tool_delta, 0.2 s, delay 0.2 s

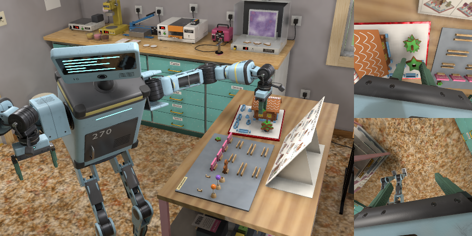R -524 751 1008, 0 100 0, -83 0 -56, 110. L 405 874 1622, 0 100 1, -55 1 -83, 37. Base. Camera 1012, -2 49 87, 100 4 0

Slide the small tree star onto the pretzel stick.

R500500500 L505487509500501502464 B500500500
